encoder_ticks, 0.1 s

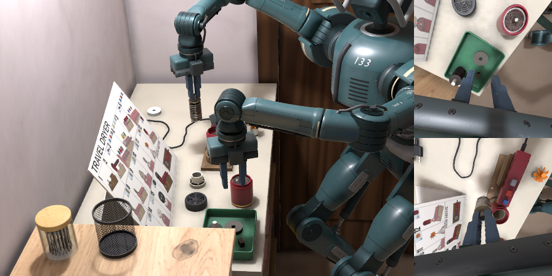R joints 126 28 -117 80 -59 89 134, 515 -168 204, 1 -2 -100, -100 1 -1, 8. L joints 104 31 -94 70 -79 96 -62, 562 193 150, 1 -1 -100, -98 20 -1, 31. Torso joints 277. Base. Camera 1055 1365 1077, -29 -79 -53, -92 39 -7
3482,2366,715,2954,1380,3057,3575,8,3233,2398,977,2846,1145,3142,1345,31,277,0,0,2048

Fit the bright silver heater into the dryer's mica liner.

3488,2331,740,2997,1399,3044,3619,0,3233,2398,977,2847,1145,3142,1345,31,277,0,0,2048
